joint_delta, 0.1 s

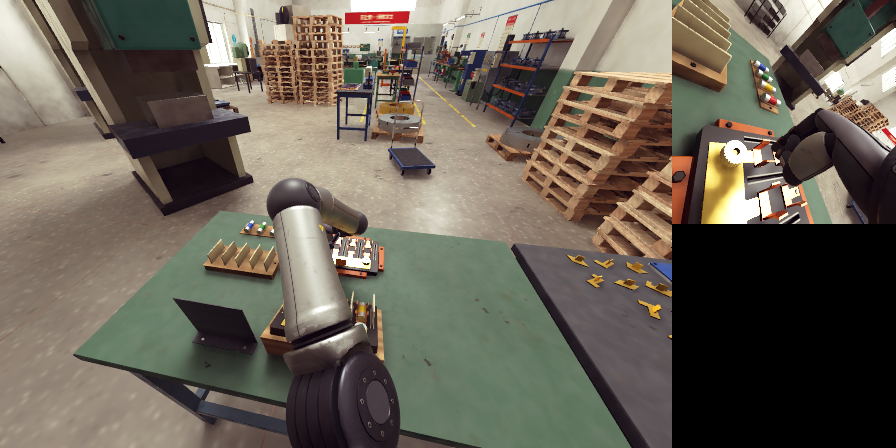R joints 133 50 -76 89 115 -61 -118, 218 -668 914, 23 -10 -97, 74 -63 24, 0, tips 18 37 67, 14 40 105, 5 36 63, -8 34 56. Torso joints 771. Base. Head -80 38. Camera 65 -88 1457, 14 -78 -62, -98 -17 0

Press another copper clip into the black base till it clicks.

R502505492501499492497500t500500500i500500500m500500500r500500500 B500500500
